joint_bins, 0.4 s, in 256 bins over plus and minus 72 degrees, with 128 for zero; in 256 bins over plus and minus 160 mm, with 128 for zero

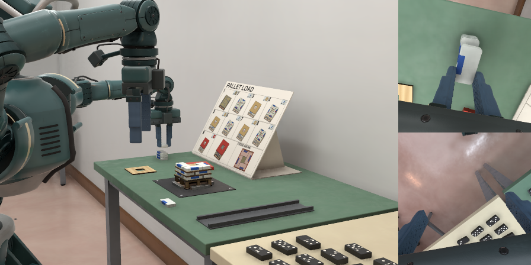R joints 147 50 -115 111 -51 98 -124, 353 -221 272, 0 0 -100, 0 100 0, 110. L joints 88 96 -86 69 -91 93 90, 295 693 61, 0 0 -100, 89 45 0, 25. Torso joints 298. Base. Camera 508 -1239 456, -5 98 -18, 100 5 0

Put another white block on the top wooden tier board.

128 128 128 128 128 128 128 255 128 128 136 157 129 138 114 36 128 128 128 128
